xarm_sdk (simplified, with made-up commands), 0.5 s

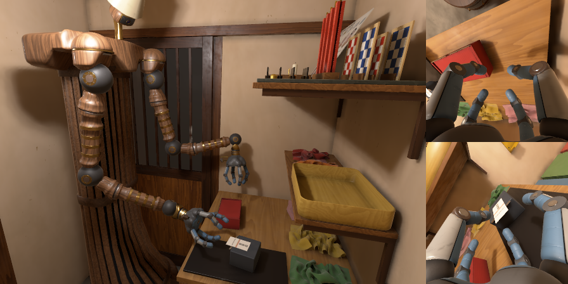R 609 -167 930, 97 -19 -17, -14 15 -98, 46, tips 0 -33 179, 85 0 179, 0 33 179, -85 0 179. L 619 305 976, 12 -24 -96, -46 85 -27, 70, tips 0 45 179, 45 0 179, 0 -45 179, -45 0 179. Base. Camera 815 -1073 1624, -25 93 -26, 97 26 2
right.set_servo_cartesian([608.7, -167.2, 930.3, -99.9, 6.9, -102.4])
right.set_gripper_position(199)
right.move_thumb(0.0, -32.5, 179.0)
right.move_index(85.0, 0.0, 178.8)
right.move_middle(0.4, 32.8, 179.0)
right.move_ring(-84.9, -0.3, 178.6)
left.set_servo_cartesian([619.2, 304.9, 976.1, -164.6, -0.6, -151.5])
left.set_gripper_position(304)
left.move_thumb(0.0, 44.8, 178.9)
left.move_index(44.6, -0.2, 178.8)
left.move_middle(-0.2, -44.8, 178.9)
left.move_ring(-44.8, -0.2, 178.9)
base.move(0.0, 0.0, 0.0)

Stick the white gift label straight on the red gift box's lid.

right.set_servo_cartesian([606.8, -170.1, 925.5, -99.9, -0.1, -100.3])
right.set_gripper_position(198)
right.move_thumb(0.0, -33.0, 179.6)
right.move_index(85.0, 0.0, 178.7)
right.move_middle(0.4, 33.4, 179.2)
right.move_ring(-85.0, -0.3, 178.5)
left.set_servo_cartesian([619.2, 305.0, 976.0, -164.6, -0.7, -151.5])
left.set_gripper_position(305)
left.move_thumb(0.0, 44.9, 178.9)
left.move_index(45.0, -0.2, 179.1)
left.move_middle(-0.2, -44.8, 179.4)
left.move_ring(-44.8, -0.2, 179.3)
